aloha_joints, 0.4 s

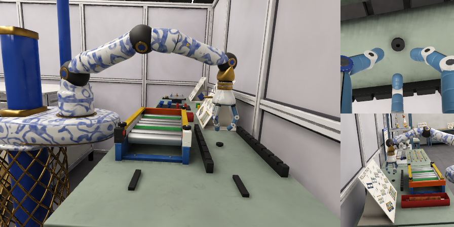R joints 24 63 49 58 -44 74 -34, 668 -27 87, 0 1 -100, 63 78 1, 44, tips 0 -30 147, 26 15 146, -26 15 146. Torso joints 569. Base. Camera 487 -838 286, -3 98 -19, 100 4 4
[0.417, 1.104, 0.847, 1.018, -0.762, 1.297, -0.585, 0.31, 0.000, -0.030, 0.147, 0.026, 0.015, 0.146, -0.026, 0.015, 0.146, 0.569, 0.000, 0.000, 0.000]

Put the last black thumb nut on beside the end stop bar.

[0.414, 1.147, 0.814, 1.052, -0.778, 1.216, -0.566, 0.31, 0.000, -0.030, 0.147, 0.026, 0.015, 0.146, -0.026, 0.015, 0.146, 0.569, 0.000, 0.000, 0.000]
